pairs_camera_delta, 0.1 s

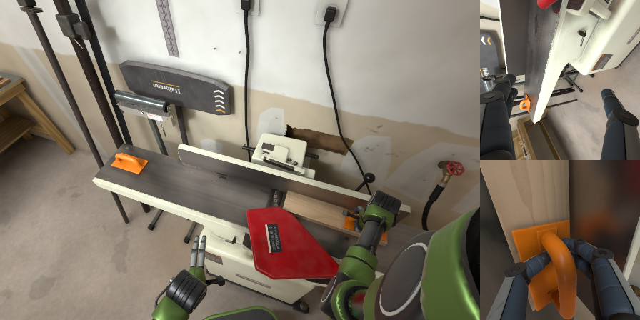R 477 234 957, 19 11 98, 27 -96 5, 2, tips 0 -9 143, 12 11 147, -12 10 146. L -131 338 799, -2 -21 98, 1 98 21, 126, tips 0 75 145, 12 -74 147, -12 -74 147. Base. Camera 948, 0 -61 -79

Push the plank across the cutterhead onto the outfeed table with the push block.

R: position x=-14 y=+6 z=+16 rotation rx=-0.9 ry=-0.9 rz=+0.4 grip=+37 thumb thumb_x=+0 thumb_y=-36 thumb_z=+7 index index_x=+0 index_y=+0 index_z=+0 middle middle_x=+0 middle_y=+0 middle_z=+0 | L: position x=+1 y=-1 z=+1 rotation rx=-0.1 ry=-0.1 rz=+0.1 thumb thumb_x=+0 thumb_y=+0 thumb_z=+0 | base forward=+0 left=+0 turn_left=+0.0
